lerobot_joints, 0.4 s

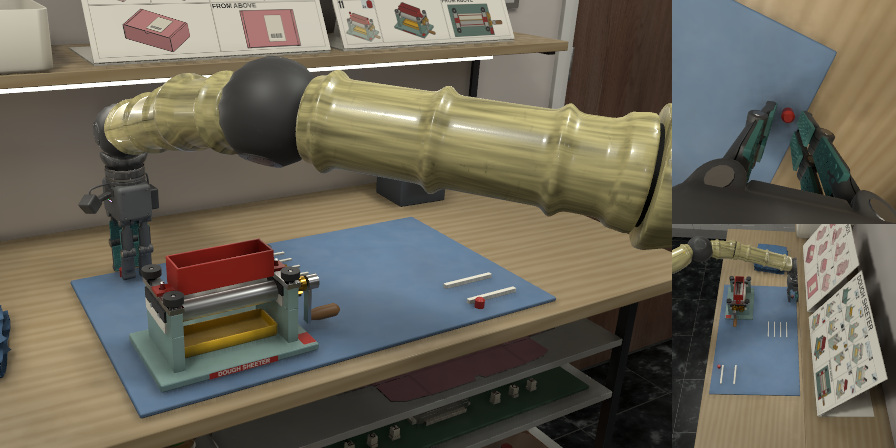R joints 97 33 -65 47 66 -74 86, 639 -979 29, 0 1 -100, 32 -95 -1, 30. Torso joints 605. Base. Camera 653 220 562, -28 -89 -37, -96 29 3
{"j1.pos": 96.6, "j2.pos": 33.0, "j3.pos": -65.2, "j4.pos": 46.9, "j5.pos": 65.9, "j6.pos": -73.7, "j7.pos": 86.1, "grip.pos": 27, "t1.pos": 605.4, "forward.pos": 0.0, "left.pos": 0.0, "turn_left.pos": 0.0}

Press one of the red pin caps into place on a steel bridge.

{"j1.pos": 97.6, "j2.pos": 31.7, "j3.pos": -65.7, "j4.pos": 49.2, "j5.pos": 65.8, "j6.pos": -73.0, "j7.pos": 85.4, "grip.pos": 27, "t1.pos": 605.5, "forward.pos": 0.0, "left.pos": 0.0, "turn_left.pos": 0.0}
